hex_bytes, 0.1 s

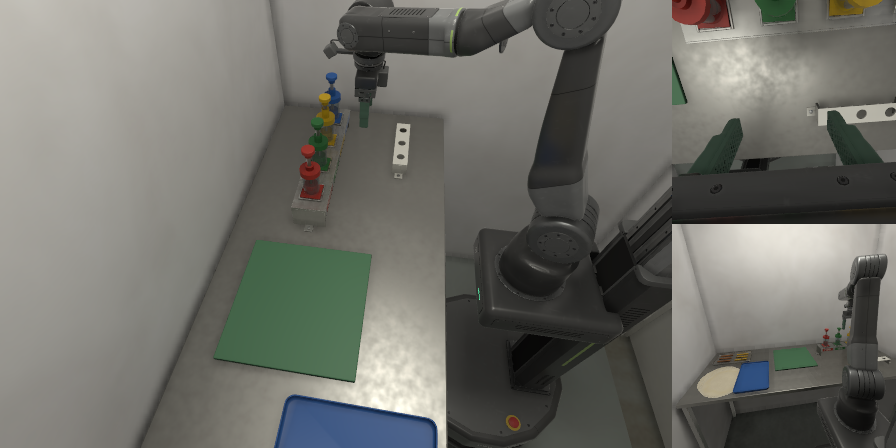R 63 558 794, 0 100 0, 16 0 99, 80. Base. Camera 824, -2 78 62, 100 2 0

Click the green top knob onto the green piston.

7677FD7CB800800800451800800800
